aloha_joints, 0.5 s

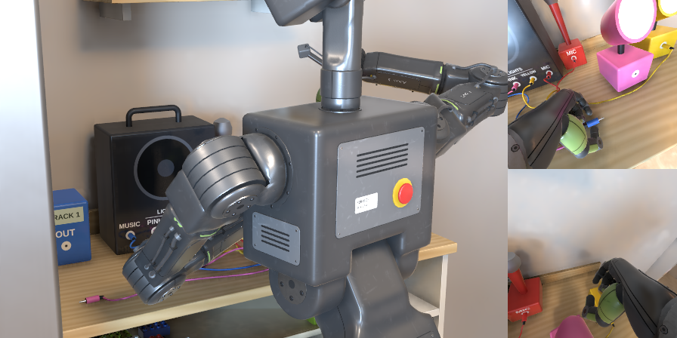R joints 133 80 -116 122 -123 82 -76, 479 -404 275, 42 15 -90, 56 -82 12, 13, tips 17 27 107, 17 67 108, 6 43 74, -10 40 66, -21 39 59. L joints 45 -1 -78 103 13 -79 84, 358 -200 17, -8 -38 -92, -97 22 -1, 13, tips 17 -27 106, 17 -66 108, 7 -43 74, -10 -40 66, -21 -39 59. Torso joints 459. Base. Camera -798 881 627, 73 -63 -25, -65 -76 0
[0.781, -0.010, -1.365, 1.796, 0.235, -1.384, 1.464, 0.13, 0.017, -0.027, 0.106, 0.017, -0.066, 0.108, 0.007, -0.043, 0.074, -0.010, -0.040, 0.066, -0.021, -0.039, 0.059, 2.314, 1.403, -2.032, 2.132, -2.144, 1.429, -1.329, 0.13, 0.017, 0.027, 0.107, 0.017, 0.067, 0.108, 0.006, 0.043, 0.074, -0.010, 0.040, 0.066, -0.021, 0.039, 0.059, 0.459, 0.000, 0.000, 0.000]

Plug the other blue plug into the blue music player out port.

[0.753, 0.000, -1.376, 1.753, 0.203, -1.337, 1.471, 0.13, 0.017, -0.028, 0.106, 0.017, -0.066, 0.108, 0.007, -0.043, 0.074, -0.010, -0.040, 0.066, -0.021, -0.039, 0.060, 2.314, 1.403, -2.032, 2.132, -2.144, 1.429, -1.329, 0.13, 0.017, 0.027, 0.107, 0.018, 0.067, 0.108, 0.006, 0.044, 0.074, -0.010, 0.040, 0.066, -0.021, 0.040, 0.059, 0.459, 0.000, 0.000, 0.000]
